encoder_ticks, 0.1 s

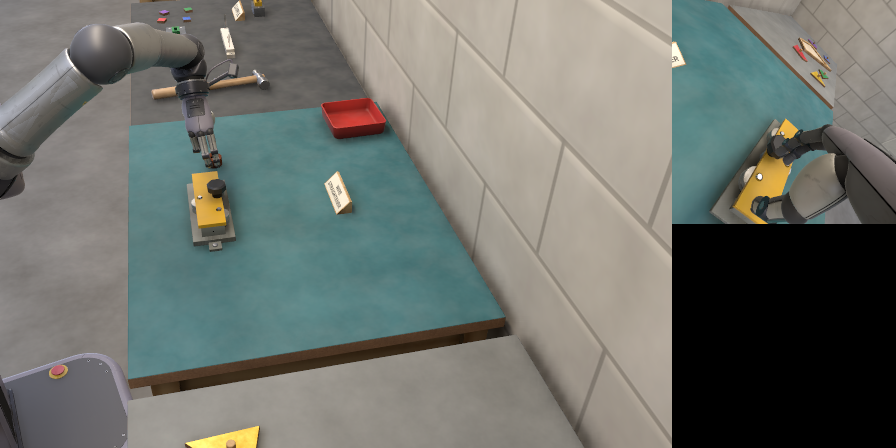R joints 133 16 46 95 117 96 -14, 474 -110 101, 13 0 -99, -33 -94 -4, 48, tips 12 9 104, 20 70 105, 5 70 106, -8 34 54. Torso joints 692. Base. Camera 137 -1276 830, 37 70 -60, 89 -46 1
3560,2225,2568,3124,3382,3138,1892,48,12,9,104,20,70,105,5,70,106,-8,34,54,692,0,0,2048

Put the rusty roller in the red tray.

3570,2165,2611,3173,3276,3054,1853,48,13,9,104,20,70,105,5,70,106,-8,34,55,692,0,0,2048
